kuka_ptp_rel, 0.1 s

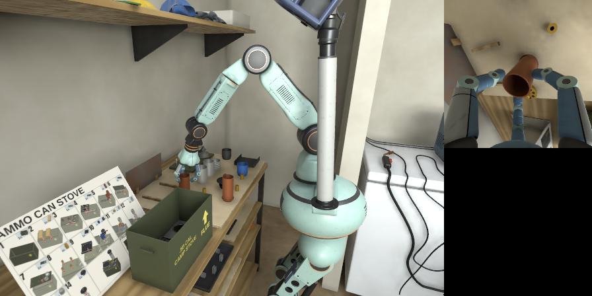R joints -19 28 111 -33 22 -88, 507 127 121, 31 -8 -95, -67 69 -28, 51, tips 0 -33 147, 30 18 146, -28 16 147. Torso joints 303. Base. Camera -66 1107 659, 35 -87 -34, -93 -37 0

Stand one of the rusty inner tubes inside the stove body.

GRIP(45.9)
SET_thumb({thumb_x 0.0, thumb_y -1.6, thumb_z 0.0})
SET_index({index_x -1.2, index_y -1.1, index_z 0.0})
